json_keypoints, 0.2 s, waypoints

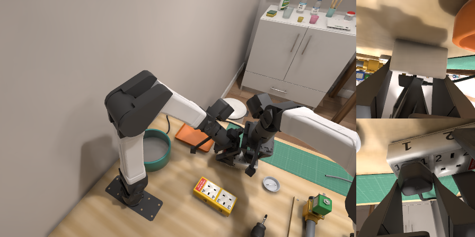R 378 4 854, 33 7 -94, -20 98 1, 49. L 356 68 823, 17 -74 -65, 98 22 0, 60. Camera -90 40 1447, 60 35 -72, 50 -87 0
{"right": {"points": [339.0, -4.9, 967.4, 385.0, -29.8, 854.1, 371.4, 37.8, 854.7]}, "left": {"points": [336.3, 157.3, 900.7, 395.0, 76.7, 823.0, 317.2, 59.4, 823.0]}}

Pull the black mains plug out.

{"right": {"points": [346.2, -13.8, 969.3, 383.3, -27.1, 852.2, 372.5, 30.6, 857.0]}, "left": {"points": [336.2, 156.7, 900.6, 389.6, 74.8, 822.9, 321.5, 60.4, 822.5]}}
